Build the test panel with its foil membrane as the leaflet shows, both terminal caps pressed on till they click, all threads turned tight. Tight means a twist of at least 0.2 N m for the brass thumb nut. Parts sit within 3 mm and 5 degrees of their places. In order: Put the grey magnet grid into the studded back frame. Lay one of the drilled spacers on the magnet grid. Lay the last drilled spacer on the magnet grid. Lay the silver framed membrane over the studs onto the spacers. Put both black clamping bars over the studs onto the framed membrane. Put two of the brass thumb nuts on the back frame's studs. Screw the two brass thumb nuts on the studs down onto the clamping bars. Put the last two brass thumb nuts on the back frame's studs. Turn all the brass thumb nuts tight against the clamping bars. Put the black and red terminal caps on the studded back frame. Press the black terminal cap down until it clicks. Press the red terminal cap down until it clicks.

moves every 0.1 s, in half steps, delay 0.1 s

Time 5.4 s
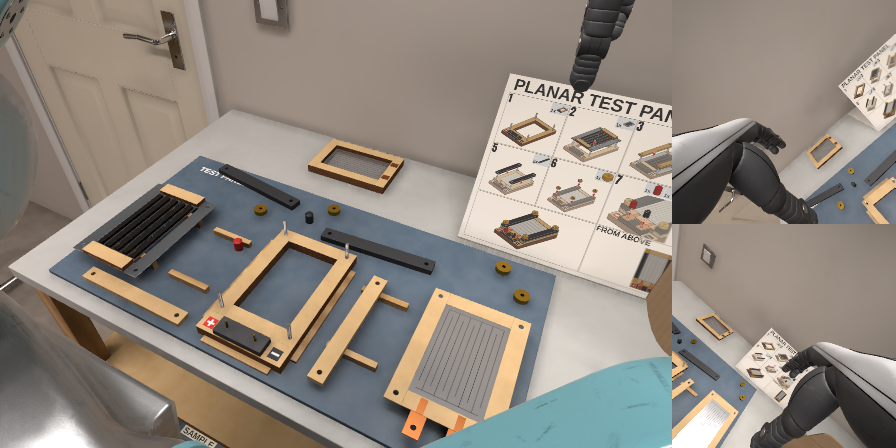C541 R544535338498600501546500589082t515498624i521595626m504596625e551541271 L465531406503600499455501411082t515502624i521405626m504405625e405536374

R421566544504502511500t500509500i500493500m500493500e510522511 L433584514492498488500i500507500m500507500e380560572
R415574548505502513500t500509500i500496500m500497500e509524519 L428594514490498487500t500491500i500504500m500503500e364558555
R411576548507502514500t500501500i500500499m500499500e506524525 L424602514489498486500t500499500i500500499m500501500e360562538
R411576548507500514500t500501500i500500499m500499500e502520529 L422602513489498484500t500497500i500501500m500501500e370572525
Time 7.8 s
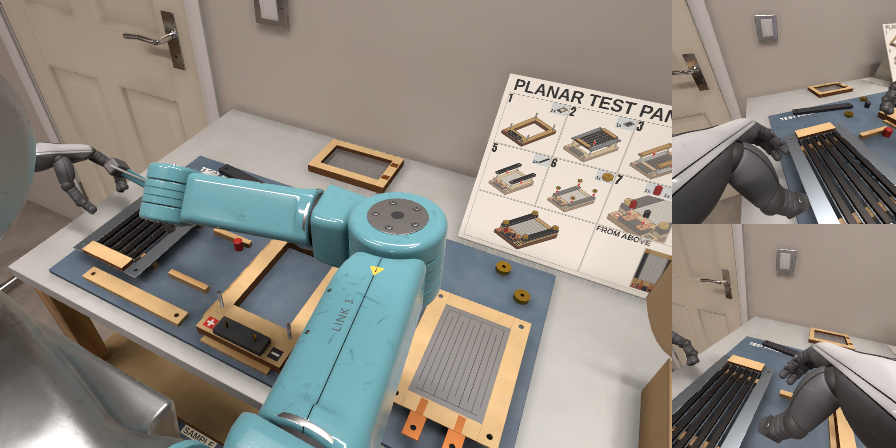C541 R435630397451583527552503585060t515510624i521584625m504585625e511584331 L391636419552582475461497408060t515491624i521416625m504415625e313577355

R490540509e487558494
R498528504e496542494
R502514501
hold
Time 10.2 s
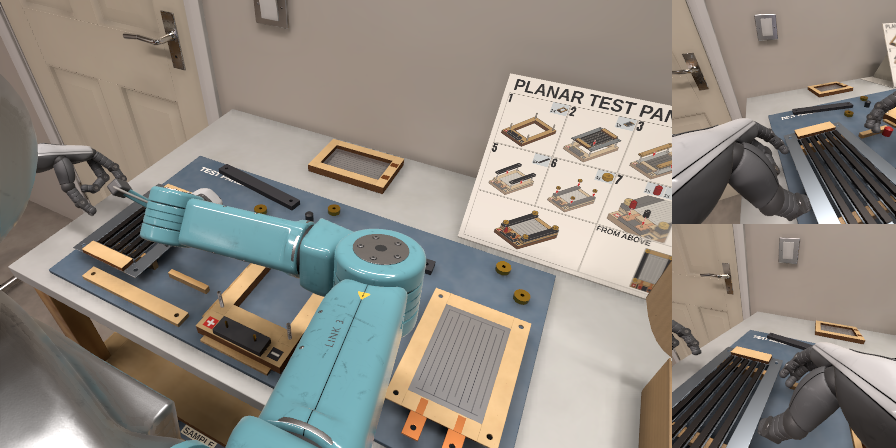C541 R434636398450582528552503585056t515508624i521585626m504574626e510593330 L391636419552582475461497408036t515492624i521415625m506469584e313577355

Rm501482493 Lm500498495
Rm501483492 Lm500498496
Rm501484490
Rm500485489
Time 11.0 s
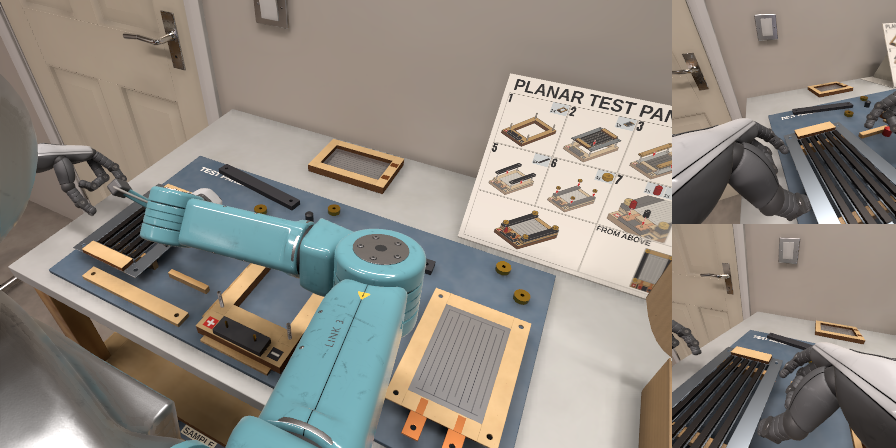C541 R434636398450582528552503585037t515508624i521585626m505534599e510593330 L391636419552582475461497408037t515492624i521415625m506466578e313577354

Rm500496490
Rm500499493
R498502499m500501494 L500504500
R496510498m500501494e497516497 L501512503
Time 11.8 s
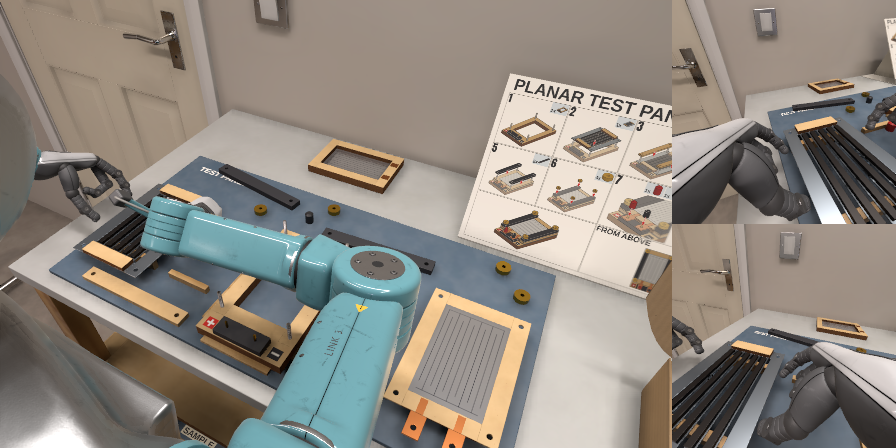C541 R433642398450582527552504585037t515508624i521585626m506533579e508600329 L392643419552582475461497408037t515492624i521415625m506466578e314579356

R499524502e495526491 L503524499
R496512500e494522493 L503514499
R495506502e491516496 L506506496
R491502505 L509500495
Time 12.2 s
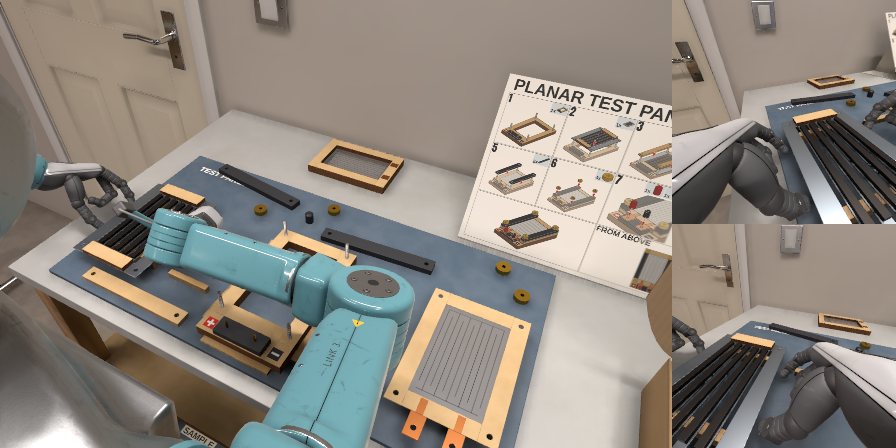C541 R432646398450582527552503585037t515508624i521585626m506534578e507604328 L392646419552582475461497408037t515492624i521415625m506466578e315580357

R489498506 L511498494
R489496506 L511498496
R491494505 L509494495
R492484503t502501500 L509486495t502500500i500499500
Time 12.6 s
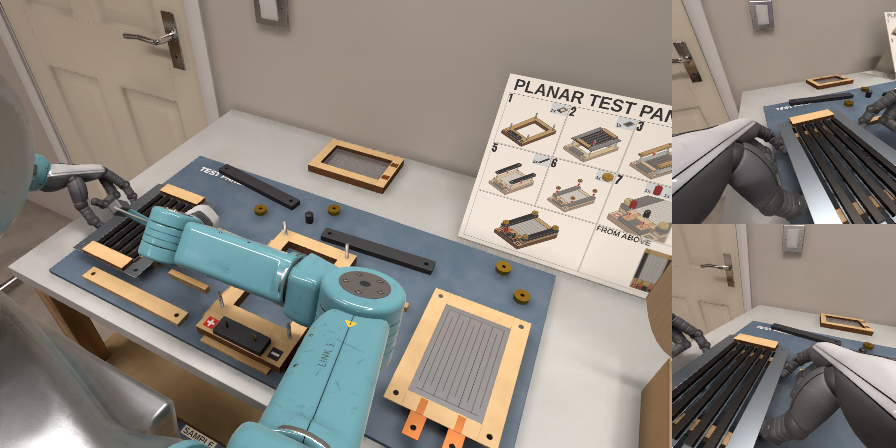C541 R431646399450582527553504585037t513508624i520585625m506534578e505605328 L394646418551582475461497408037t513492624i520415625m506466578e315581357

R495472502t505501501i501500500 L509474495t504499500i501499500
R496458498t508501501i502500500 L509460495t507500500i503499500
R505452494t511501501i503500500 L517452492t509500500i504500500
R521454487t510501500i504500500 L533454484t510501501i505501500
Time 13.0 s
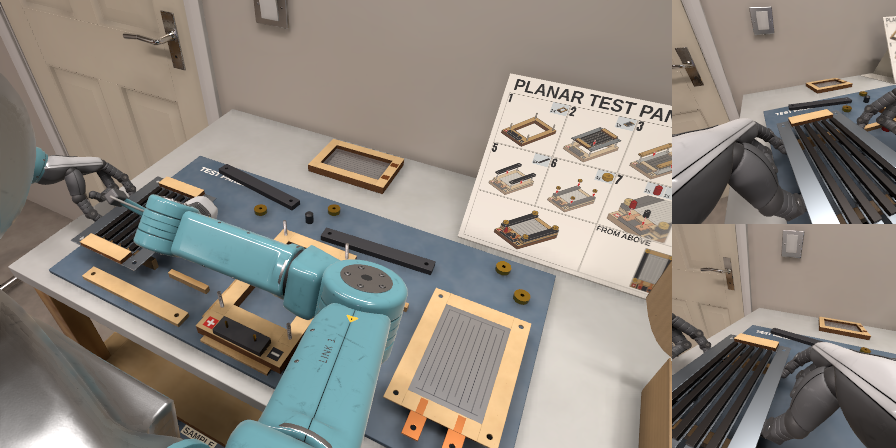C541 R431639399450582527553503585036t514509625i521586625m506534578e506602329 L395639418551582475461497408037t514491624i521413625m506466578e314579356

R540462479t509501499e548480491 L553462475t508502501i504502501
R556470472e563482482 L567470467
R567476467e571488473 L579478461
R576484462e576492462 L589484457
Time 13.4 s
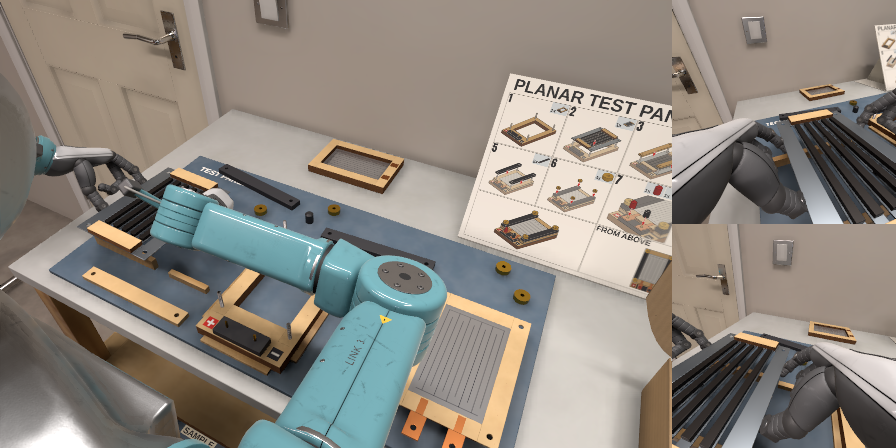C541 R443633394450582528553503585035t518509624i523586625m506534578e518599325 L407633412551582475461496408038t519493625i523414626m506466578e316580358

R582490458e581494451 L597490454
R588492456e583494443 L601494451
R590496455e582494434 L603496450
R590496455e578490428 L603496450
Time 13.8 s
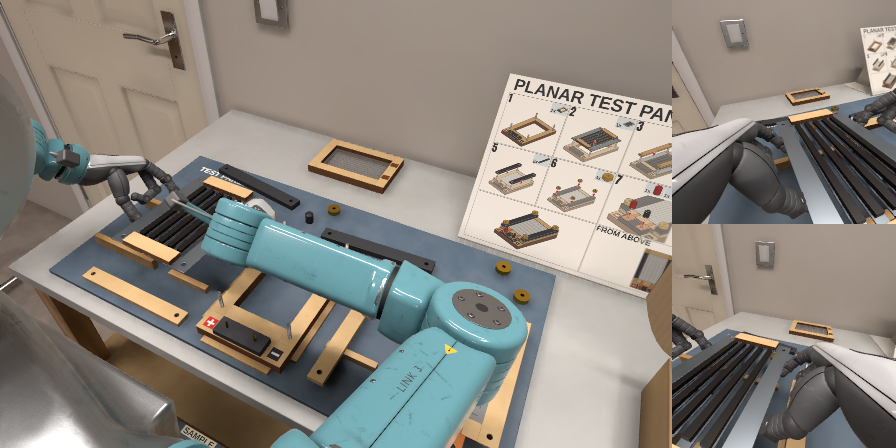C541 R462632385450582528553503585035t519509624i523586625m506534578e536598313 L426633403551582475461496408038t519493625i523414626m506466578e323587366

R590496455e573488421 L603496450
R591496453e569486415 L603496450
R588498454e561484413 L601496451
R580500459e551482415 L591498453
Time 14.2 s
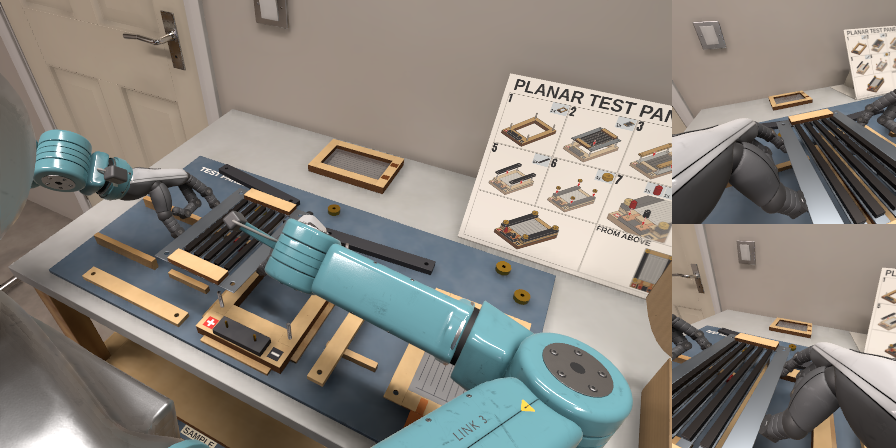C541 R482632375450582528553503585035t519509624i523586625m506534578e550596295 L446632394551582475461496408038t519493625i524414626m506466578e338597376

R568500465 L580500459
R554502472 L566502466
R540506479 L552506473e552520517
R525510487 L537510481e537514510
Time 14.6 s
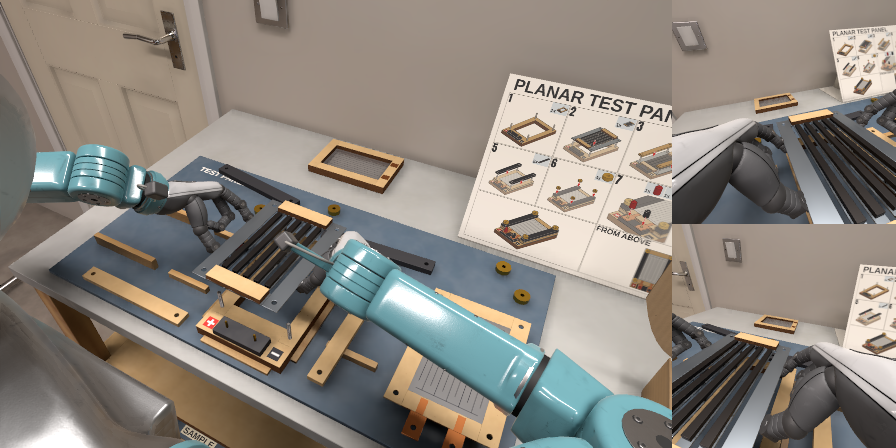C541 R495634369450582528553504585035t519509624i523586625m506534578e556593281 L459634388551582475462496408038t519493625i524414626m506466578e351603381

R512510492 L524512486e523512503
R502508496 L513512490e511510500
R496506500 L507506494
hold
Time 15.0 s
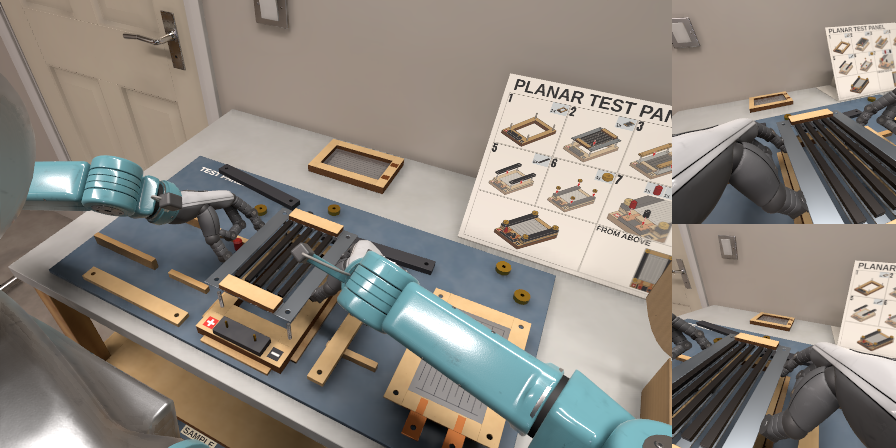C541 R497636368450582528553503585035t519509624i523586625m506534578e557594279 L461636387551582475462496408038t519493625i524414626m506466578e354604381

hold
L504498495
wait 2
R494496499
hold
L505498494
R492498499 L503498493
hold
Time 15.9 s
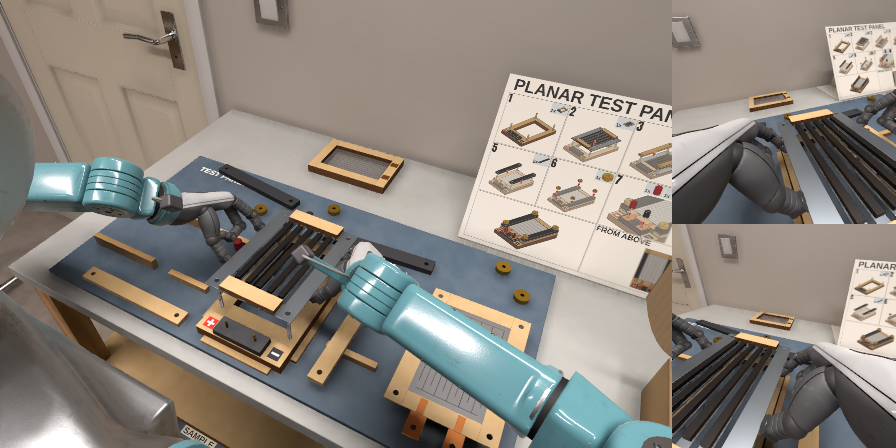C541 R497636368450582528553504585035t519509624i523586625m506534578e557594278 L461636386551582475462496408038t519493625i524414626m506466578e354605381

R492500499 L503500493
R493502501 L504504495
R493506501 L504508495
R493508501 L504508495
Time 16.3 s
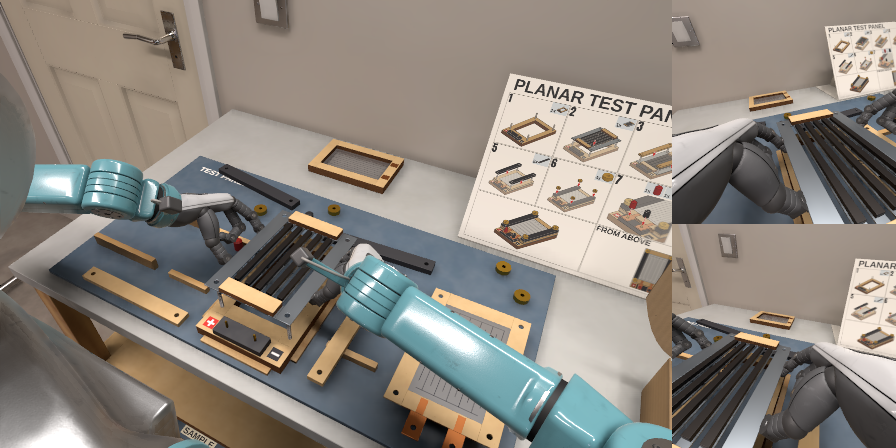C541 R497637368450582528553503585035t519509624i523586625m506534578e557595278 L461637386552582476462497408038t519493625i524414626m506466578e353605381

R494508499 L505510494
R494508499 L505510494
R493510501 L504510495
R493512501 L504512495
